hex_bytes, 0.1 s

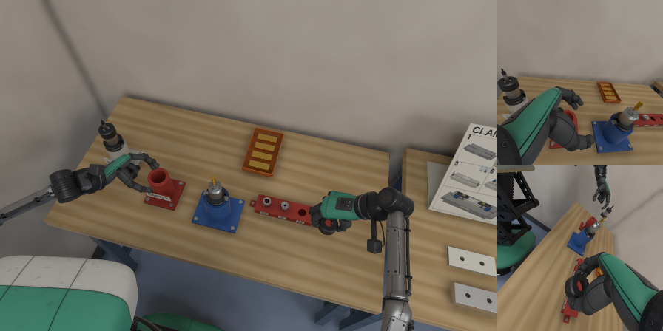R 219 846 339, 0 100 3, -94 -1 35, 42, tips 15 14 125, 24 72 125, 6 72 126, -10 43 56, -22 42 51. L -267 822 468, 71 70 -4, -5 0 -100, 62, tips 15 -9 124, 24 -85 125, 6 -85 125, -10 -40 66, -21 -40 60. Base. Camera 1046, 1 85 53, 100 -1 0

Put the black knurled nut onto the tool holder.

7F08CD75480B7EE723B578008008008008008008008008008008008008008008008008008008008008005B8800800800800800800800800800800800800800800800800800800
